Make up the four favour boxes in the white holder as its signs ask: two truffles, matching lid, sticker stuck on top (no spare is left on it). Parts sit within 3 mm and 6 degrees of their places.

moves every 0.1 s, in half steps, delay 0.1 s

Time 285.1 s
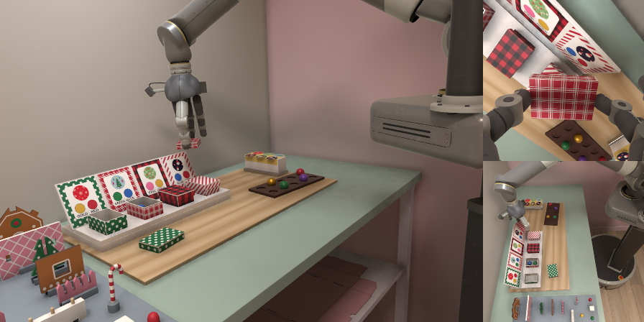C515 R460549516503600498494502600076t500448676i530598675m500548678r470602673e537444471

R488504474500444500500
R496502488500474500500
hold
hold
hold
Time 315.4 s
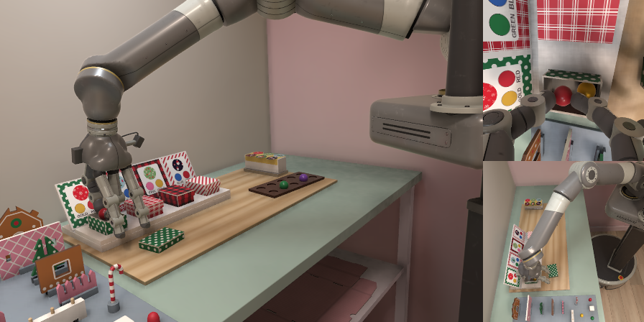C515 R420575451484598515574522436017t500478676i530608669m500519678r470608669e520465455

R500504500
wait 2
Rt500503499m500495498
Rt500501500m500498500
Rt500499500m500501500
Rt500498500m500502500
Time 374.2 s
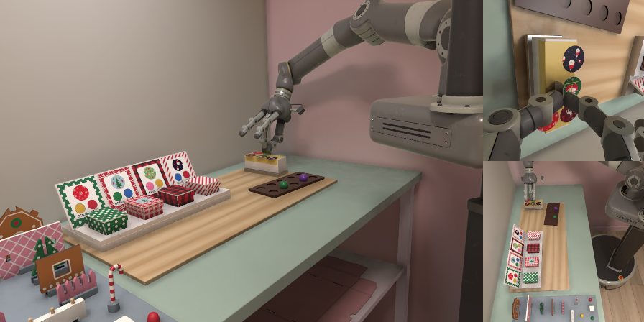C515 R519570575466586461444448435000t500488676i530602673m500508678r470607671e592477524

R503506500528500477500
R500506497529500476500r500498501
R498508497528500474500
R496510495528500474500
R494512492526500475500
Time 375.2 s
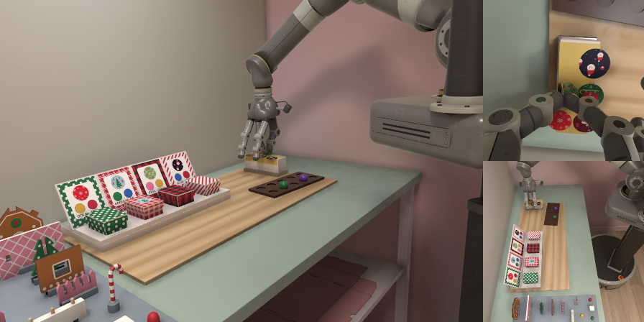C515 R519572575503600504435505424000t500488676i530600674m500508678r470602673e576453511

Rr500498501
hold
Rt500502499m500497499r500499500
R501504502t500499500m500499500r500501499
R502506503t500498500m500502500
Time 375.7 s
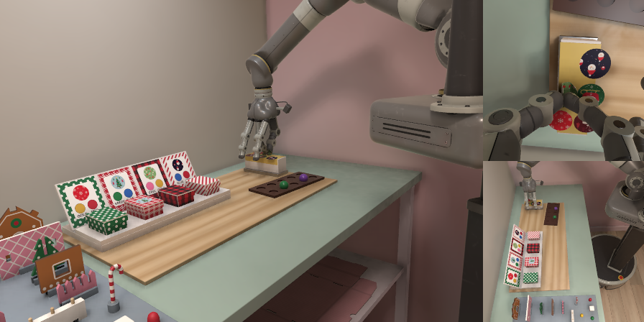C515 R519572575503600505435506424000t500488676i530600674m500508678r470600674e576452511

Rt500497500m500503500
Rt500497500m500504500r500501500
hold
Rm500504501
hold
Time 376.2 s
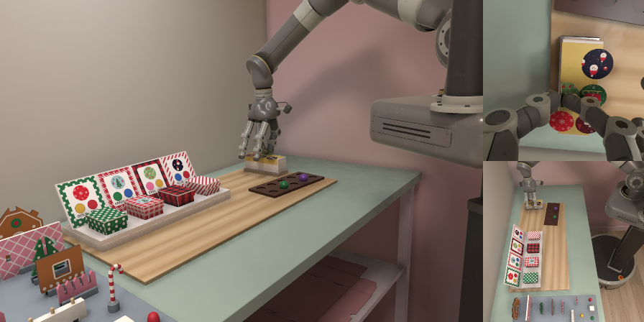C515 R519572576503600504435506424002t500484676i530600674m500509677r470603673e576453511

Rm500505502
Rt500497499i500510494m500509502r500509494
R503502500i500516490m500510502r500515490
R504502502t500496500i500516490m500509502r500516489
Ri500513491m500508502r500513490
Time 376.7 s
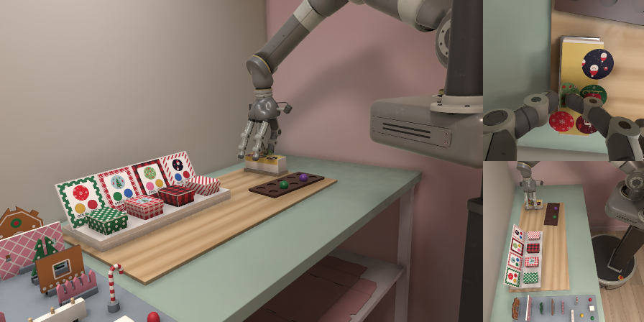C515 R519572576503600504435506424008t500482675i530608669m500513677r470609669e576453511

R500502500t500501500i500510492m500499500r500509493
Rt500505499i500501499m500494499r500499501
Ri500493505m500493498r500492506
Ri500492506r500492506
Ri500492506r500492506
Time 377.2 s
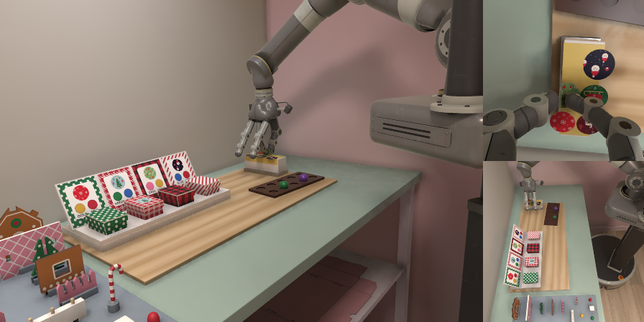C515 R520572576503600504435505424004t500483675i530619662m500511676r470619662e576453511

R500498500t500501500i500492505m500500501r500492505
R500496500t500499500i500495503m500502501r500494504
R500496500i500501500r500499500
Rt500497501i500516488m500506502r500515489
Rr500514489
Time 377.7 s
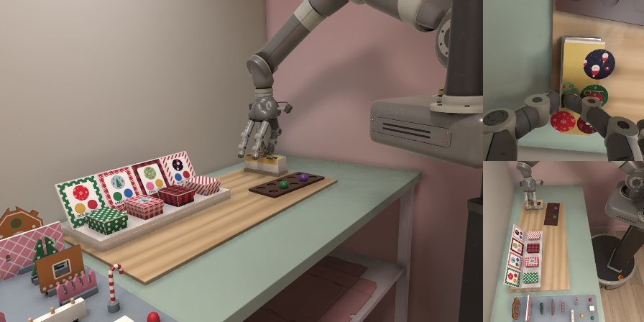C515 R520572576503600504435505424003t500484675i530610668m500510676r470609669e576453511

Rt500498501r500512491
Rt500498501
hold
Rt500499501
hold
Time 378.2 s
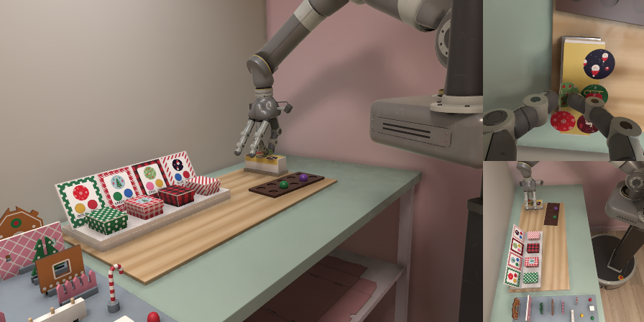C515 R520572576503600504435505424010t500482676i530624657m500515678r470625657e576453511

Rm500499500
R501500502t500503499i500499501m500496499
R502500503t500507497i500495504m500491497r500497503
R504500502t500510496i500493506m500488495r500493506
Ri500492506r500491508
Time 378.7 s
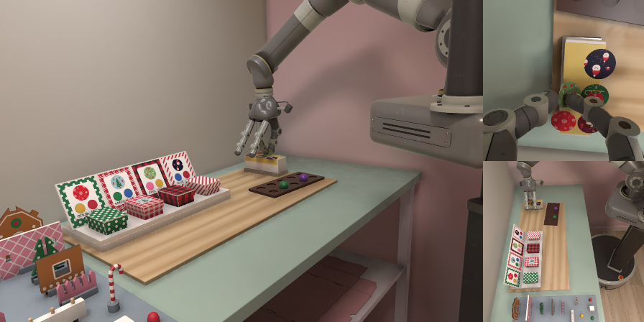C515 R520572576503600504435505424005t500483676i530623658m500511677r470624658e576453511

R501500502t500506498i500492506m500493497r500492506
Ri500492506r500492506
Ri500492505r500493505
Ri500492505m500494498
Rt500504499i500492505m500495498
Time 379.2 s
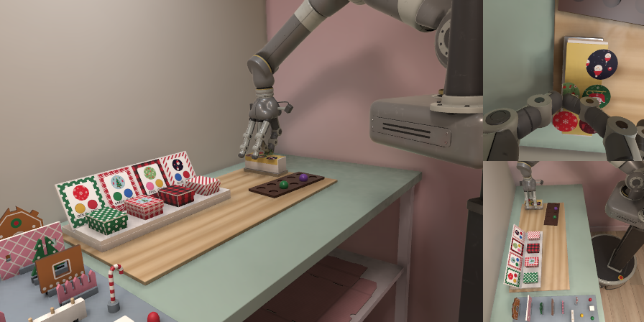C515 R520572577503600504435505424000t500487674i530611667m500507675r470608670e576453511

Rt500503499i500492505m500496499r500501499
Ri500492504
Ri500491504
Ri500493503m500497499
Rt500502499i500497502
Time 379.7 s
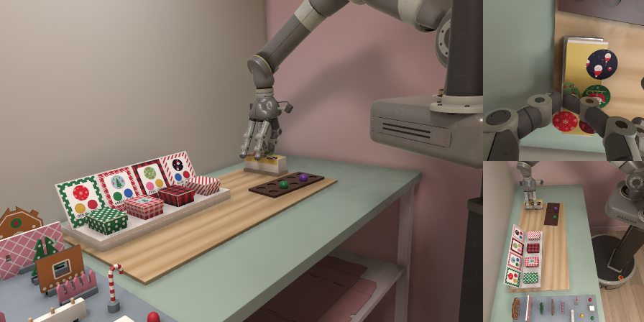C515 R520572577503600504435505424000t500487674i530599674m500507676r470603673e576453511

Rr500506496
Ri500501500
R501494502492500506500i500502499r500507496
R502488503481500514500
R504482502476500521500i500502499
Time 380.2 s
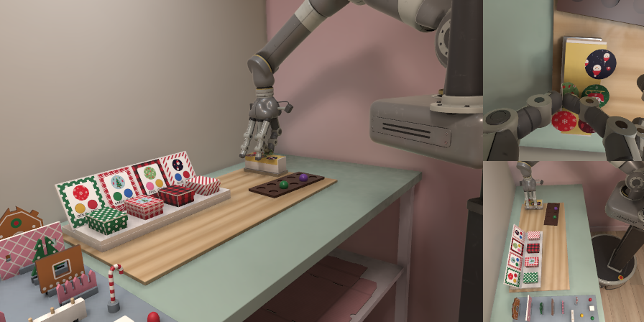C515 R520571577502600502435503424000t500487674i530597675m500507676r470605672e577454512

R502478499472500523500
R498474497472500523500i500501499
R496472498474500525500
R489478486479500518500i500501500
R479492468489500508500i500501500
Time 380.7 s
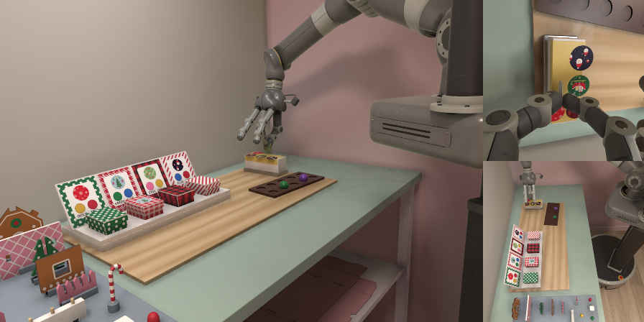C515 R519566576483597480437474427000t500487674i530598674m500507676r470610669e588461519

R460498447495500504500
R446500431495500504500
R442500423495500504500t500502500
R440500420496500505500
R439500418496500505500
